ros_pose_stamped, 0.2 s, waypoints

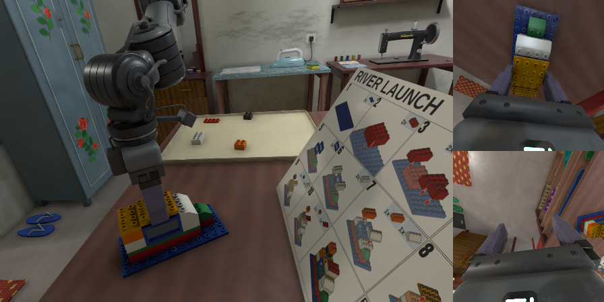R 280 -146 212, 0 0 -100, 0 100 0, 94. L 434 154 89, 0 0 -100, 100 9 0, 63. Base. Camera 809 172 351, -85 28 -45, 35 93 -9
right_pose: {position: {x: 0.2803, y: -0.1459, z: 0.2116}, orientation: {x: 0.000, y: 1.000, z: 0.000, w: 0.000}}
right_gripper: {position: 0.0940}
left_pose: {position: {x: 0.4338, y: 0.1540, z: 0.0888}, orientation: {x: -0.675, y: -0.738, z: 0.000, w: 0.002}}
left_gripper: {position: 0.0625}
base: {forward: 0.0000, left: 0.0000, turn_left: 0.000}

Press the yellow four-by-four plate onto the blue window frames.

right_pose: {position: {x: 0.2805, y: -0.1458, z: 0.2115}, orientation: {x: 0.000, y: 1.000, z: 0.000, w: 0.000}}
left_pose: {position: {x: 0.4338, y: 0.1540, z: 0.0858}, orientation: {x: -0.675, y: -0.738, z: 0.000, w: 0.002}}
left_gripper: {position: 0.0518}
base: {forward: 0.0001, left: 0.0000, turn_left: 0.000}
